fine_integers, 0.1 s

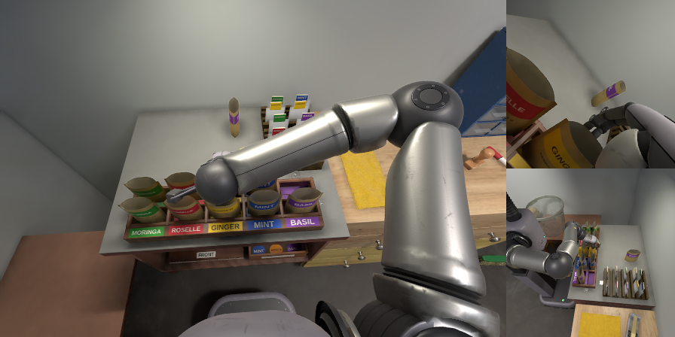R 409 48 108, 6 0 -100, 100 -1 6, 51, tips 13 7 105, 20 71 106, 5 71 105, -8 34 55. Base. Head -4 57. Camera 121 -6 589, 54 -4 -84, -7 -100 0
40925,4775,10782,22052,21807,632,5105,1255,730,10456,2026,7119,10571,496,7071,10514,-807,3384,5486,0,0,0,-705,9942

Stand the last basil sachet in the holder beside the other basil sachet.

41192,4792,11532,22052,21807,635,5129,1259,710,10455,2023,7142,10571,491,7094,10517,-810,3376,5469,10,17,-1,-698,9940
